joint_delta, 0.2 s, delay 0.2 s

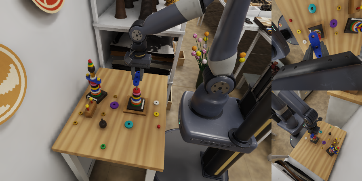R joints 2 16 104 0 60 87, 406 -12 206, 0 0 -100, 100 2 0, 27. Torso joints 471. Base. Camera 310 577 677, 12 -72 -68, -98 -19 2

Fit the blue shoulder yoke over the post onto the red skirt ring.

R500511506500483500490 B500500500
